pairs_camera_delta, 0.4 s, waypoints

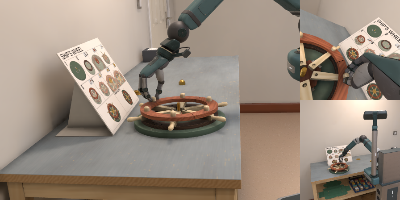R 11 -12 1396, 8 96 25, -95 15 -27, 10, tips 14 34 124, 24 60 125, 6 58 125. Base. Camera 417, -7 -97 -25

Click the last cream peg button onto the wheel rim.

position x=+0 y=-1 z=+0 rotation rx=+0.2 ry=-0.5 rz=+0.4 grip=+13 thumb thumb_x=+0 thumb_y=-5 thumb_z=+0 index index_x=+0 index_y=+6 index_z=+0 middle middle_x=+0 middle_y=+8 middle_z=+0
